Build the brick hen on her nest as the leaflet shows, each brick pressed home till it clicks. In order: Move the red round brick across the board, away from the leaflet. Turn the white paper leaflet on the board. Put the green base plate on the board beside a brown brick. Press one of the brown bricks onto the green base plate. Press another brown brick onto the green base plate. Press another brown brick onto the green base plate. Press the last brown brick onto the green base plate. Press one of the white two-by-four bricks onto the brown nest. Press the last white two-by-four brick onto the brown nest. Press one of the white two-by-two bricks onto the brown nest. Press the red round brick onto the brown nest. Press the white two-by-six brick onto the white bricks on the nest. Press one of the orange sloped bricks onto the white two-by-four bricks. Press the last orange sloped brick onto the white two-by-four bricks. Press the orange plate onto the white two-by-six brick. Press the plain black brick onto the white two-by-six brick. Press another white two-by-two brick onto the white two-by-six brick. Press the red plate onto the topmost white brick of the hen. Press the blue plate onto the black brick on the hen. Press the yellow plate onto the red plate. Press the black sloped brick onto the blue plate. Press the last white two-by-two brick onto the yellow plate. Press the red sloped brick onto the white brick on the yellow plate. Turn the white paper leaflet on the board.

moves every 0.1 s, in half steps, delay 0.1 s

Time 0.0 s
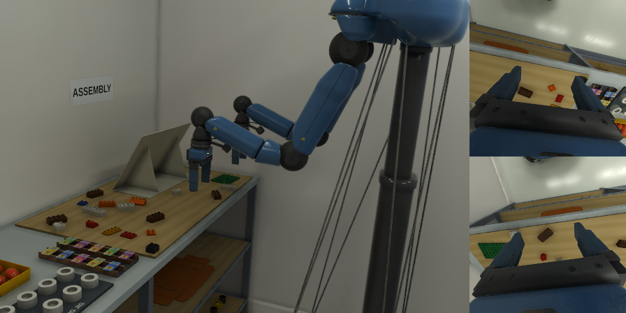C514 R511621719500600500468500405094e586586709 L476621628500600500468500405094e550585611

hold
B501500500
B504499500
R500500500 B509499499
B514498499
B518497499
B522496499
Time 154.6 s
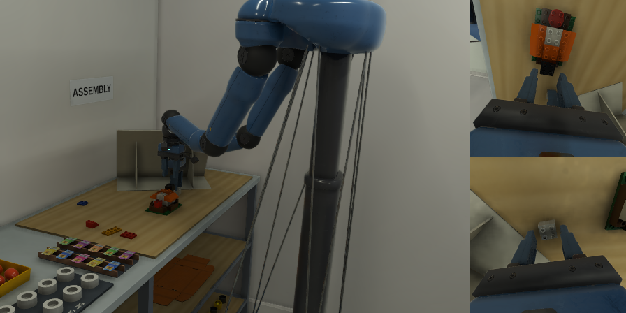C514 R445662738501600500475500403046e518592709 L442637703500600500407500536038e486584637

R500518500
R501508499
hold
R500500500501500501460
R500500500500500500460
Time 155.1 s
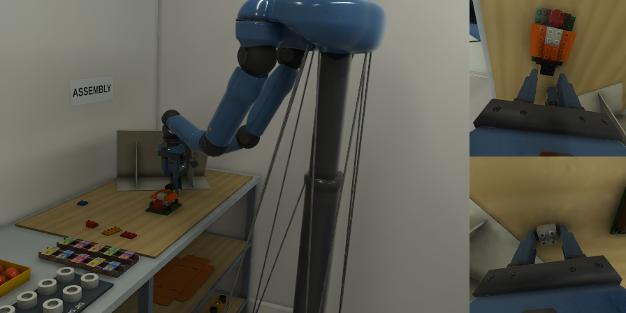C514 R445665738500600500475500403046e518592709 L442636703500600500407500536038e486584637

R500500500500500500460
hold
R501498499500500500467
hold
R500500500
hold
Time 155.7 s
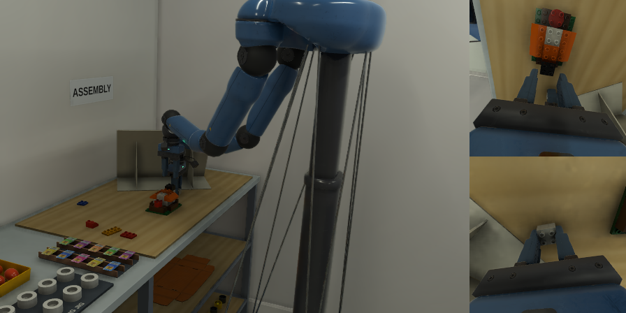C514 R445665738500600500475500403030e518592709 L442637703500600500407500536038e486584637

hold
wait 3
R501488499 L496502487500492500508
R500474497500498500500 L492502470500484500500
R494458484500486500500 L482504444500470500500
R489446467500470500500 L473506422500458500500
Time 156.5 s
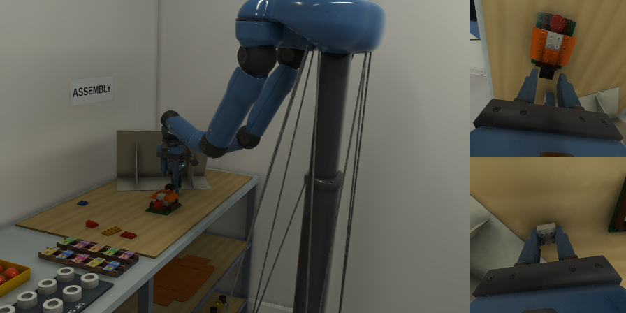C514 R445661737500600500477500403030e519592708 L440637699500600500404500527038e487586633

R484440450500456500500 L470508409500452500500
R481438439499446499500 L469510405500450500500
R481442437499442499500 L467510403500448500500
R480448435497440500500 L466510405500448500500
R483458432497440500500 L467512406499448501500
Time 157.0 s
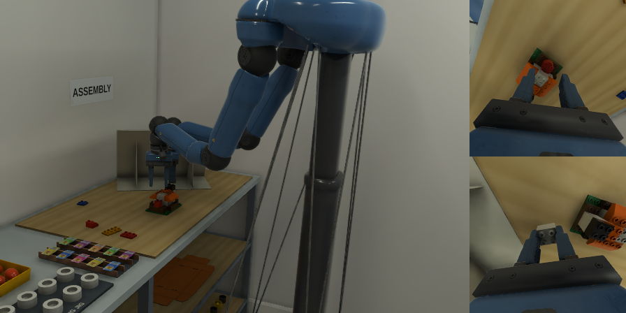C514 R440645722500600500524500403031e517592703 L432639673500600500402500480046e489593617

R487466431500442500500 L469512405499448501500
R491478427500442500500 L469514405500450500500
R492488424500442500500 L469516405499450499500
R493498423500442500500 L468518408499450499500
R496506426500444500500 L468522408499450501500
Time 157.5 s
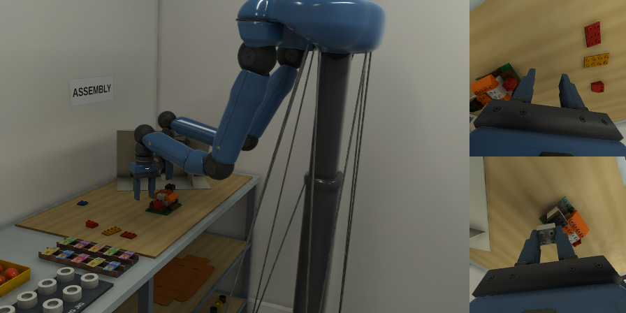C514 R437638702500600500573500431030e515592697 L423643647501600500424501436046e492596607

R498512438500452500500 L468530410499450501500
R500514449500462500500 L472536418499454501500
R501510465499474501500 L478542436499466501500
R501506480499484501500 L485544457500476500500
L493534477500488500500
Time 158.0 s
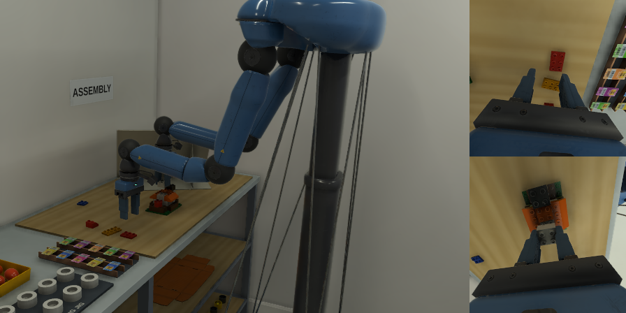C514 R436641688500600500593500463030e516592693 L416654625500600500455500410046e492597601

R500502500 L498522491499496501500
R500500500500500500500 L500512500
hold
hold
hold
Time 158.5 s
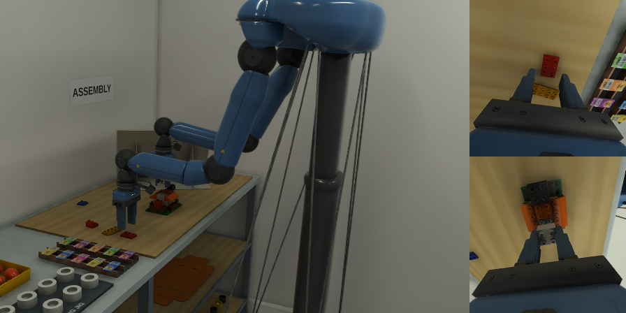C514 R436642687500600500594500465030e516592693 L415658623500600500459500409046e492597601

R499512501
R497526503
R497524503
R499516501
R500512500
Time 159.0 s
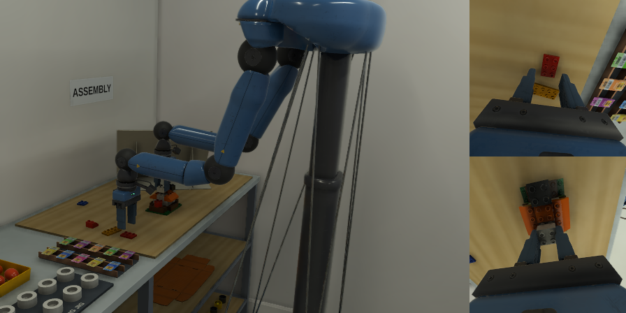C514 R436646688500600500594500465030e515592693 L415658623500600500459500409046e492597601

R503508500
R501504501
R501504501
R501504501
R501504501
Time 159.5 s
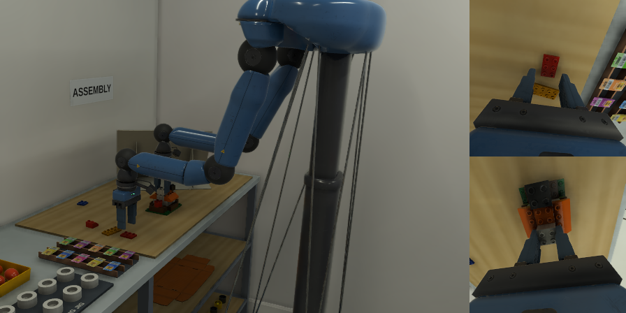C514 R436648688500600500594500465030e516592693 L415658623500600500459500409046e492597601

R500508500
R501512501
R501516501
R501516501500500497500
R501514501
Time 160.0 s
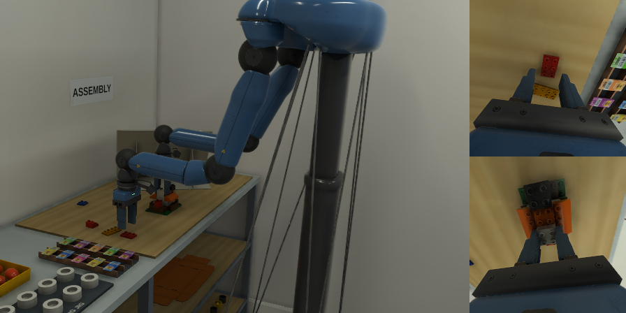C514 R436649688500600500594500465030e515592693 L415658623500600500459500409046e492596601

hold
hold
R501508501 L497518500
R500502500500500500510 L497534497
R500500500500500500507 L499536499
L500528500
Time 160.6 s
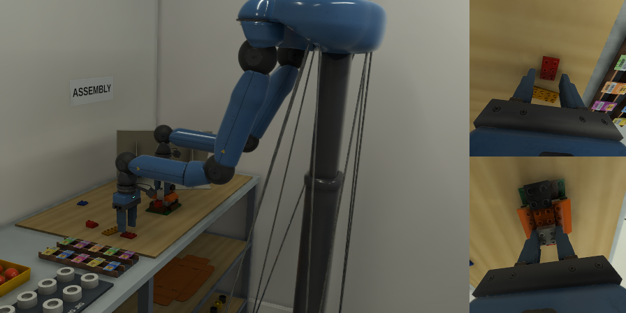C514 R436649688500600500594500465030e516592693 L415664623500600500459500409046e491597601

L500516500
L501508499
hold
hold
L500500500500498500460
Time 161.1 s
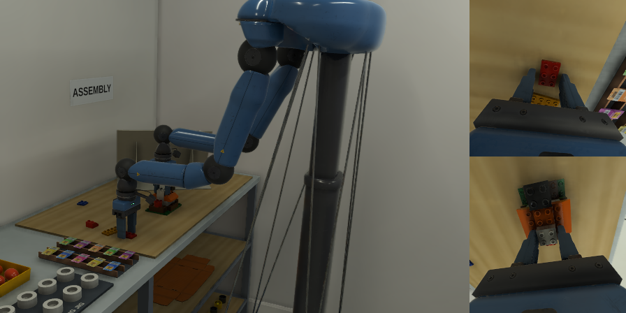C514 R436649688500600500594500465037e516592693 L415666623500600500459500409046e491596601

L500500500500498500460
L500500500500500500460
L500498500500500500460
hold
hold
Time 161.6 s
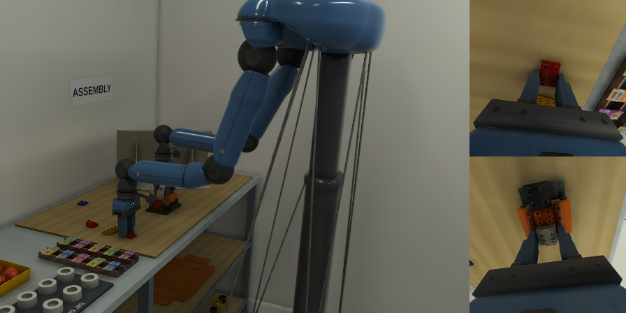C514 R436649688500600500594500465037e516592693 L415666623500600500460500409031e491596601

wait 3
L500500500
hold
hold
R500484500 L500484500
R503466500500502500500 L501466504500502500500
R515452505501510507500 L507444520500514500500
R531448510499520517500 L513428539500526500500
R549462515497534527500 L523432562500542500500
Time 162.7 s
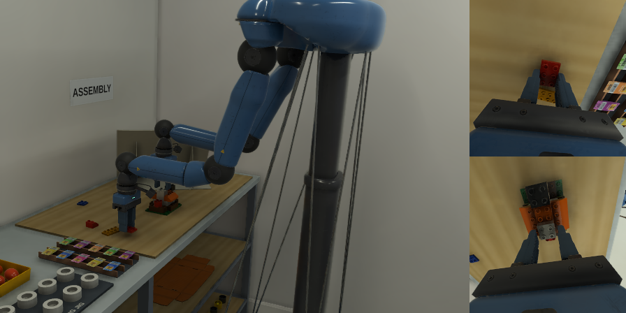C514 R439640689494600500590506457037e522594693 L416655627500600500450500413031e492597602

R563482522494546535500 L529446581500554500500
R571494525491550538500 L530458591500560500500
R569502524488550538500 L530468594500562497500
R560510522487544533500 L529476595500562497500
R547514517487534528500 L529480595501562499500
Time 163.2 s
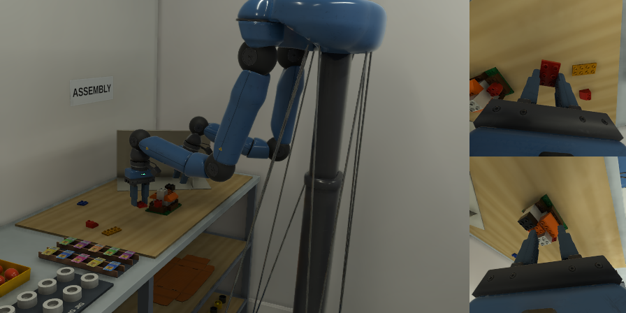C514 R455638695464593501561524424037e557600695 L424644649500600499414500448031e491595610

R531518510490522519500 L529484595503562500500
R515518505495510510500 L530486594500562500500
R507512502497504503500 L530488594500562500500
L527492591501560499500
L525498579501554499500
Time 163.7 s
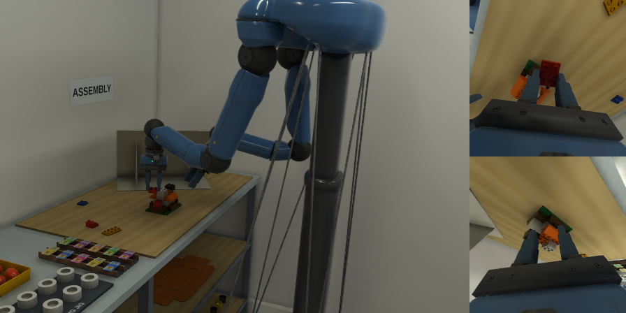C514 R461642697453588501546525415037e568599695 L432640678500600499401500512031e488591622

L522504564500542500500
L515510540501528501500
L506512522503514500500
L501508507501506499500
L501502501500502500500
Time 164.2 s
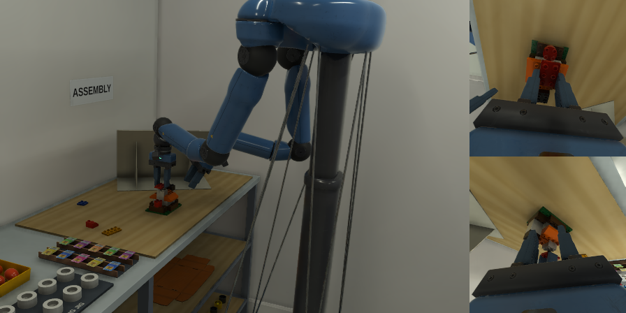C514 R461642697453588501546525415037e568599695 L436642688500600500407500535031e487589628

hold
hold
L501504499500498500500
L501510499
L501510499
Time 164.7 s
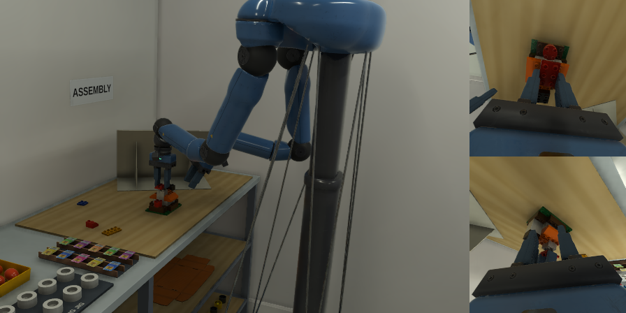C514 R461642697453588501546525415037e568599695 L436644688500600500406500535031e487589627

L501506499
L500504500
L500504500
L500508500
L501514499
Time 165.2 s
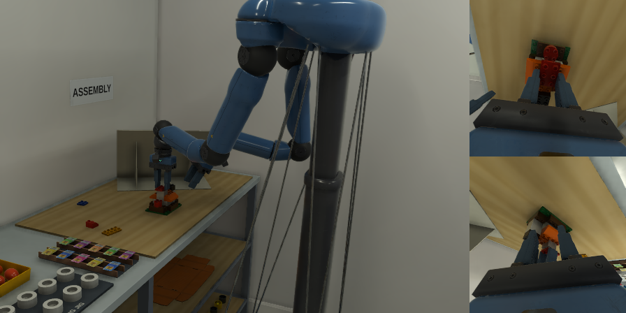C514 R461641697453588501546525415037e568598695 L436644688500600500406500535031e487589627

L500518497
L500522497
hold
L500524497
hold
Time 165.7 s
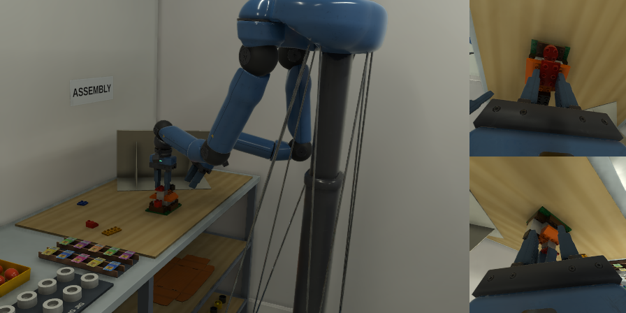C514 R462641697453588501546525415037e568598695 L436644688500600500406499535031e487589627

hold
L501510499
L500500500
L500496500
L500494500
hold
L501496499
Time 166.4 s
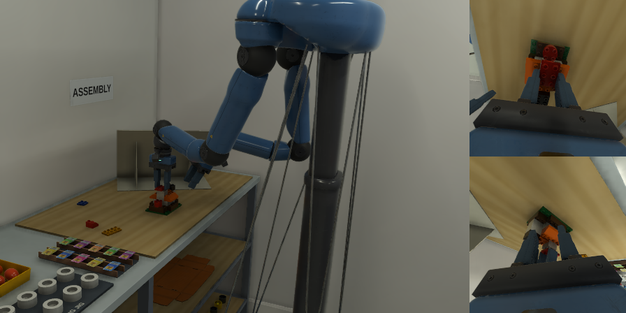C514 R461642697454589501546525415037e568599695 L436644688500600500406500535031e487589627

hold
hold
hold
L501502501
hold
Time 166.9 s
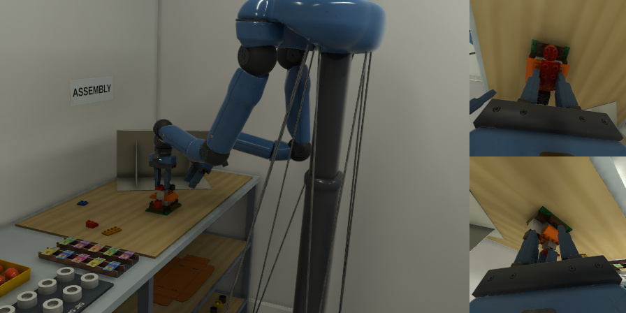C514 R461642697453588501546525415037e568599695 L436644688500600500406500535031e487589627

L501504499
hold
L500506500
L500508500
L500514500
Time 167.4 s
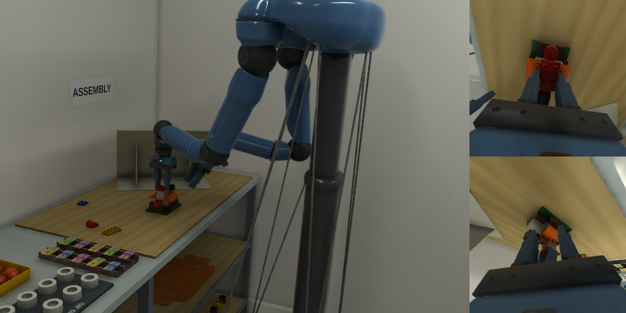C514 R461641697453588501546525415037e568598695 L436644688500600500406500535031e487589627

L500518497
L500522497
L500522497497500497500
hold
hold
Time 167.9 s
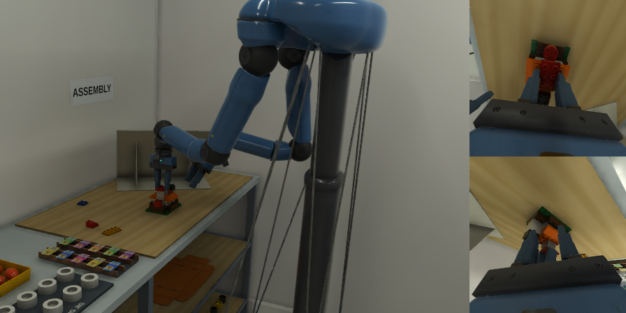C514 R462641697453588501546525415037e568598695 L436645688499600500406500535031e487589627

L500510497499500499500
L500500500
L500496500
L499494501
hold
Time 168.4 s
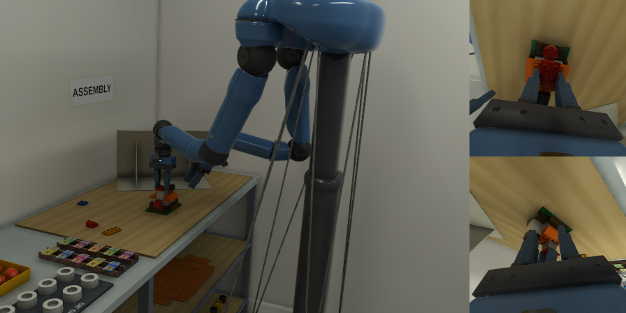C514 R461642697454589501546525415037e568599695 L436644689500600499406500535031e487589628

hold
hold
hold
L500500500
L501502499
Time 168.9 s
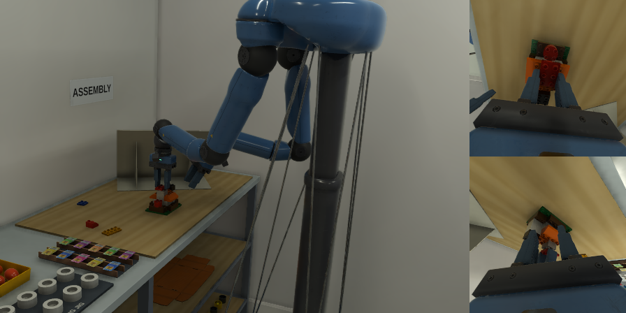C514 R461642697453588501546525415037e568599695 L436644688500600499406500535031e487589628

hold
L501502499
L500504500
L500506500
L500508500
